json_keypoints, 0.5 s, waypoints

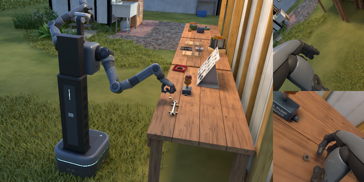R -24 -769 895, -1 -1 -100, -1 -100 1, 15, tips 17 25 108, 26 68 109, 6 44 75, -13 40 67. L 578 184 1253, 0 0 -100, -100 -1 0, 96, tips 17 13 122, 29 -106 123, 6 -107 125, -18 -107 121. Base. Camera -1837 -1077 1719, 87 27 -41, 31 -95 4
{"right": {"points": [-23.1, -767.6, 1014.8, -23.6, -751.7, 894.7, -24.0, -786.4, 895.1], "thumb": [17.5, 24.6, 108.1], "index": [25.9, 67.9, 108.7], "middle": [5.6, 43.7, 74.8], "ring": [-13.1, 39.9, 66.5]}, "left": {"points": [577.8, 184.7, 1373.0, 519.5, 183.8, 1253.1, 635.5, 184.5, 1252.8], "thumb": [16.9, 12.7, 121.9], "index": [29.1, -106.0, 123.5], "middle": [5.6, -106.9, 124.6], "ring": [-18.0, -107.0, 121.0]}, "base": [0.0, 0.0, 0.000]}

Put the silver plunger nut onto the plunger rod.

{"right": {"points": [-7.9, -780.4, 995.5, -4.0, -765.8, 875.2, -13.5, -799.0, 875.9], "thumb": [17.4, 24.8, 108.0], "index": [25.8, 68.0, 108.7], "middle": [5.6, 43.6, 75.4], "ring": [-13.2, 40.0, 66.4]}}
